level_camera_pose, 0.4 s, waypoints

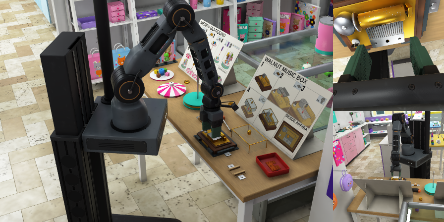R 157 952 1423, 0 100 -7, 43 -7 -90, 64. Base. Camera 1027, -1 51 86, 100 3 0
R539738606500600493543493410064 B500500500

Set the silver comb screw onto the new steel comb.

R537732624500600493543493410022 B501500500
